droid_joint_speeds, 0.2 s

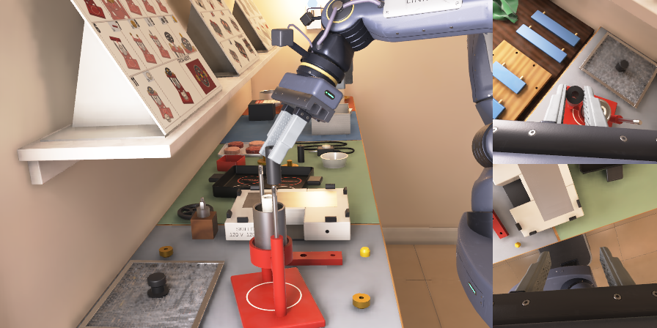R joints 0 7 16 78 -21 101 27, 401 -250 318, 0 0 -100, -26 -97 0, 64. L joints -24 10 -4 92 -52 66 64, 519 243 288, 52 32 -79, 53 -85 0, 21. Torso joints 479. Base. Camera 430 1012 500, 16 -95 -28, -99 -15 -7

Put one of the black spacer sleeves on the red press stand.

[0.00, 0.00, 0.00, 0.00, 0.00, 0.00, 0.00, 0.42, 0.01, 0.01, -0.01, 0.06, -0.02, -0.06, 0.05, 0.88, 0.000, 0.000, 0.000, 0.00]
